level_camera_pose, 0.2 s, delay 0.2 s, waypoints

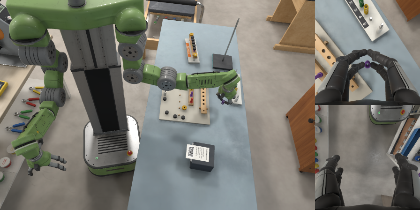R -469 1081 383, 0 100 0, 98 0 18, 126, tips 18 -74 147, 18 74 147, -18 74 147, -18 -74 147. L 449 1048 804, 23 94 25, 72 0 -69, 0, tips 18 5 146, 18 -8 146, -18 -13 147, -18 15 147. Base. Camera 1143, 4 82 58, 100 -5 0
R383770346500600500598500518126t500500500i500500500m500500500r500500500 L612762451523594525572500431000t500500500i500500500m500500500r500500500 B500500500

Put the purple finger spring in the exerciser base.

L631758467528594520557500418000t500497499i500504498m500506498r500494498
